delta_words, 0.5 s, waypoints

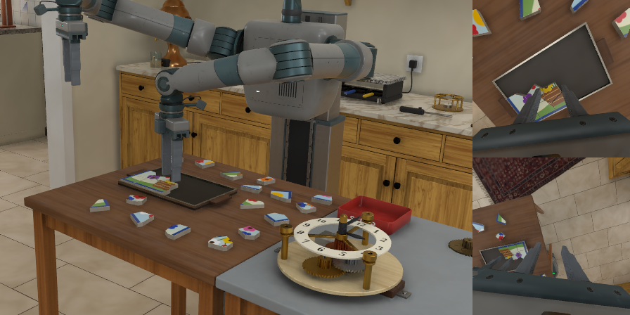R -454 324 1767, 0 100 0, -51 0 86, 53. L -161 560 1657, 0 100 0, 50 0 -86, 54. Base. Camera 607, 1 29 96, 100 -4 0

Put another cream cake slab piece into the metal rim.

R right 0 L right 161 up 3 away 115 cw 11 open 7 B500500500
